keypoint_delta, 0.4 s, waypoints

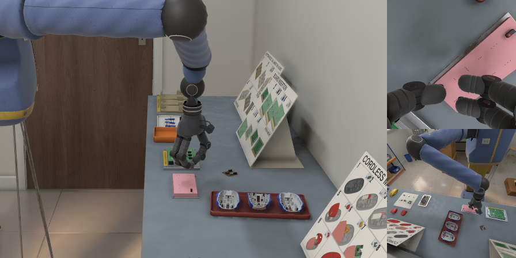R 12 708 1978, 1 100 7, -69 6 -72, 12, tips 0 -18 159, 15 17 160, -15 16 160. Base. Camera 1554, 1 29 96, 100 -2 0

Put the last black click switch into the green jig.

R495514417485504485509498461i500500500m500500500 B500500500
